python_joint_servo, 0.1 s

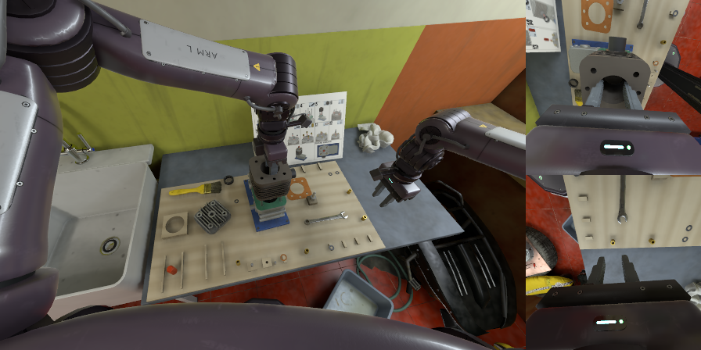R joints 95 61 -109 93 -75 2 13, 479 -360 943, 0 0 -100, 95 31 0, 30. L joints 121 4 -125 87 -58 33 -79, 498 -1 1051, 0 -1 -100, -95 -30 1, 36. Torso joints 791. Base. Head 3 52. Camera 126 3 1495, 61 3 -79, 5 -100 0
right.servo_j([1.663, 1.073, -1.910, 1.615, -1.311, 0.036, 0.226])
right.gripper.move(0.030)
left.servo_j([2.114, 0.065, -2.178, 1.524, -1.019, 0.571, -1.379])
left.gripper.move(0.036)
torso.move(0.791)
base.move(0.000, 0.000, 0.000)
head.move(0.052, 0.908)

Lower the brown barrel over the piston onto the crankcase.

right.servo_j([1.663, 1.069, -1.911, 1.608, -1.312, 0.039, 0.224])
left.servo_j([2.092, 0.065, -2.190, 1.536, -1.004, 0.539, -1.374])
left.gripper.move(0.050)
torso.move(0.790)
head.move(0.051, 0.908)
